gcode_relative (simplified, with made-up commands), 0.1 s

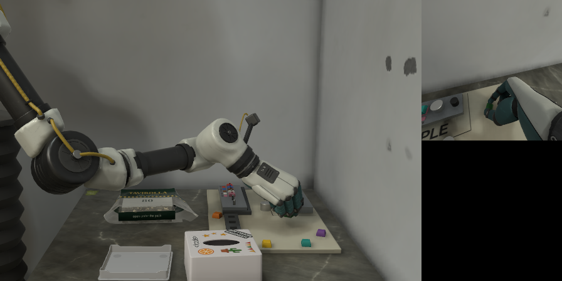R 542 -522 42, 52 8 -85, 14 -99 0, 4, tips 15 32 125, 16 59 126, 6 43 71, -10 40 63, -22 39 57. Camera -384 -1154 411, 72 67 -19, 68 -73 1

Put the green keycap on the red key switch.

G91 G1 X5.4 Y15.5 Z10.3 A0.0 B0.0 C2.2 S0.0
